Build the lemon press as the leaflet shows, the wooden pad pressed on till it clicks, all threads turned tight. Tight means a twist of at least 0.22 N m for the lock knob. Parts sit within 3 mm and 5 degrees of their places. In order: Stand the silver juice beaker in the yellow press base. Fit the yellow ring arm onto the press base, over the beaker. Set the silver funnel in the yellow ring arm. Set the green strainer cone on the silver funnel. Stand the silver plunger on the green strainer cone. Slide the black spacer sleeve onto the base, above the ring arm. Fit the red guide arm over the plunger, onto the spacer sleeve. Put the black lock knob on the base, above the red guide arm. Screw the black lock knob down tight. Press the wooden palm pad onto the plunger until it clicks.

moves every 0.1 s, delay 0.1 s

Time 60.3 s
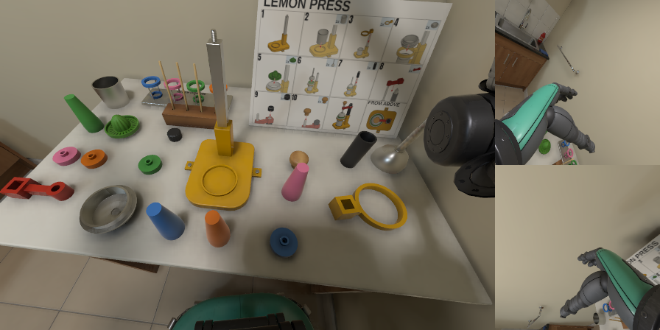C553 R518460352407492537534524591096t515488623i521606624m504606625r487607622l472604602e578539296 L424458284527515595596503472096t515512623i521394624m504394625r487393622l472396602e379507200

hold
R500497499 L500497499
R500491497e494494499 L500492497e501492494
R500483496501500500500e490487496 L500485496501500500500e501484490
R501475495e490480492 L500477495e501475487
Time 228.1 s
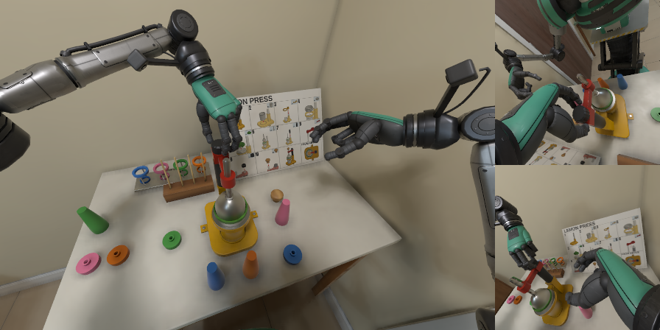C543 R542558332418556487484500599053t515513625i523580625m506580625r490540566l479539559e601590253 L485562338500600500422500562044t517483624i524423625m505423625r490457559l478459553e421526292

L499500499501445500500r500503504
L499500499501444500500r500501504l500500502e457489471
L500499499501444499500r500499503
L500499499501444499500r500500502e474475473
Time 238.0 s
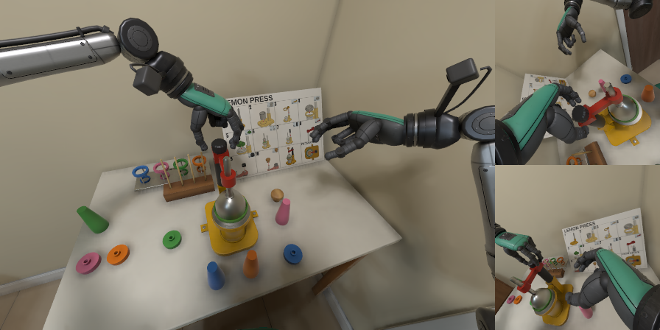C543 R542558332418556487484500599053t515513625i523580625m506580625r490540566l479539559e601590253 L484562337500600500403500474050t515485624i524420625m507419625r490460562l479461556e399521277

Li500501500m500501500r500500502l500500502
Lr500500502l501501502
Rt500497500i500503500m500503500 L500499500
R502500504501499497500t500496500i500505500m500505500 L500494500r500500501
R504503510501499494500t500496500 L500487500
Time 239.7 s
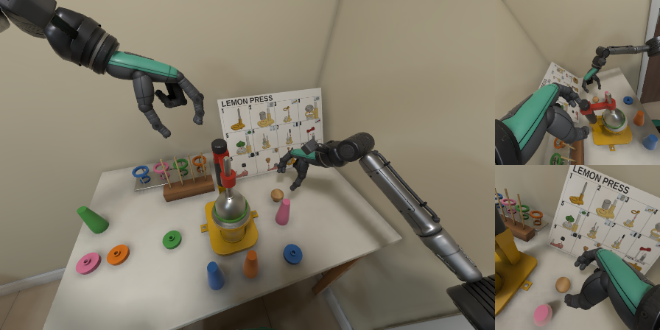C543 R532605350471595490468500595062t515509625i523585625m506585625r490540566l479539559e599587264 L468545329527595486420514441049t515486624i524421625m506421625r490460566l479461559e385521261

R496511501 L476512488492486490500
L477512488492486491500
R501500500 L477514489492486491500
L478515489492486490500
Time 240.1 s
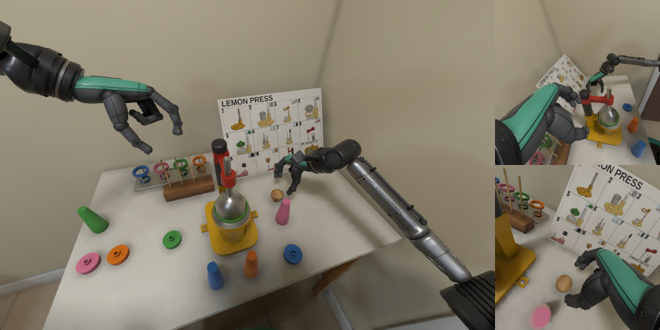C543 R531610350477597492467500594062t515509625i523585625m506585625r490540566l479539559e597588265 L459550324543589483436516425049t515486624i524421625m506421625r490460566l479461559e377527247

L478515489492486490500
R500500500500500499500 L479515489492486491500
L480516489492486491500
L481517489493486490500
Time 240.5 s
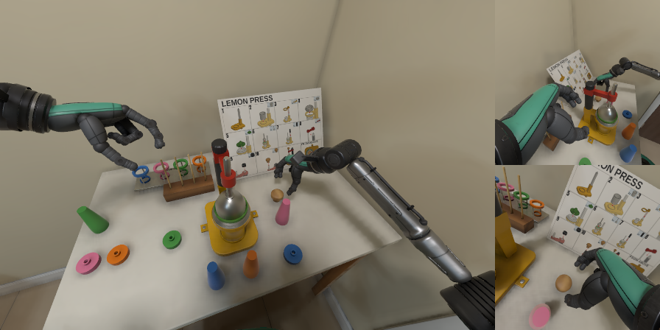C543 R531610350477597492467500594062t515509625i523585625m506585625r490540566l479539559e597588265 L450556320558580484455515412049t515486624i524421625m506421625r490460566l479461559e374533234

L482517490493486490500
L482517490492486491500
L483518490492486491500
L484518490492486490500
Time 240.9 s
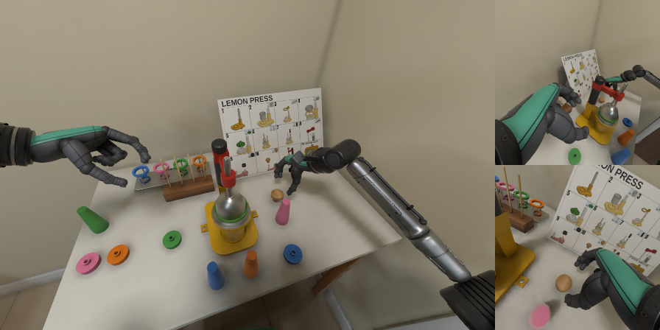C543 R531610350477597492467500594062t515509625i523585625m506585625r490540566l479539559e597588265 L443562316572569489475510404049t515486624i524421625m506421625r490460566l479461559e373536220

L485518491493487491500
L486517492493488492500e503505477
L490513494494490494500e502505483
L494508496496493495500
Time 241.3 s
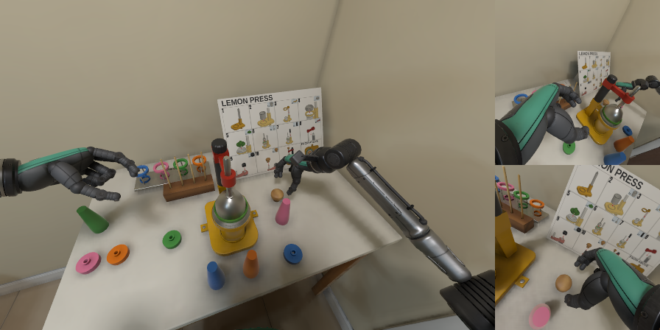C543 R531609350478597492467500594062t515509625i523585625m506585625r490540566l479539559e597587265 L438569313581558497494502400049t515486624i524421625m506421625r490460566l479461559e374537210

R500498500 L497503498
hold
hold
hold
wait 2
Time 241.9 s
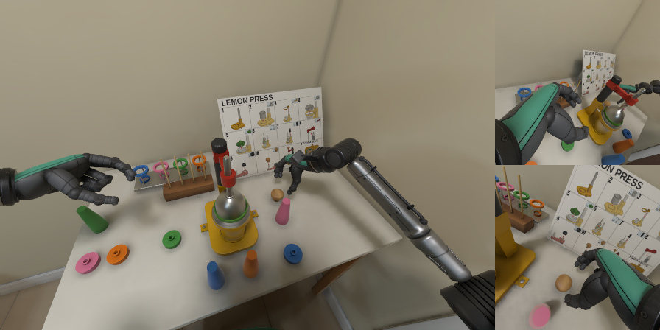C543 R531609350478597492467500594062t515509625i523585625m506585625r490540566l479539559e597588265 L437570312583556499498500400049t515486624i524421625m506421625r490460566l479461559e375538206

hold
R499504500
R497510499
R495518498
R494522498
R494523498
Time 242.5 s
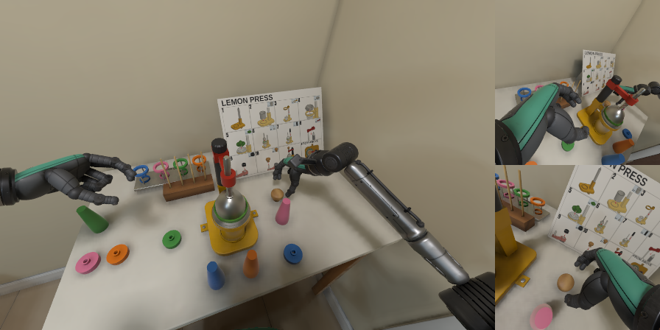C543 R530613350478597492467500594062t515509625i523585625m506585625r490540566l479539559e596589264 L437570312583556499498500400049t515486624i524421625m506421625r490460566l479461559e375538206

R495520499
R496515499
R497509499
R499504499
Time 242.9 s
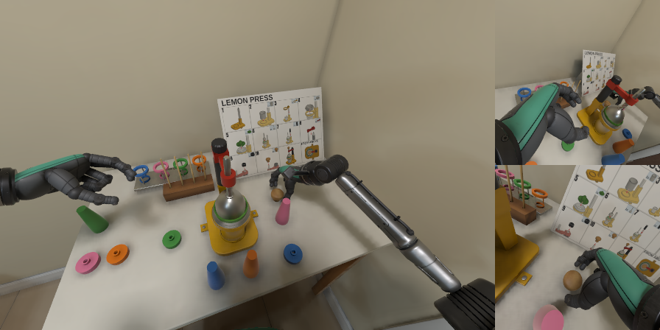C543 R528621349477597492467500594062t515509625i523585625m506585625r490540566l479539559e595591262 L437570312583556499498500400049t515486624i524421625m506421625r490460566l479461559e375538206

hold
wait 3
Rt500503500i500497500m500497500
R500500499t500505500i500495500m500495500
Ri500495500
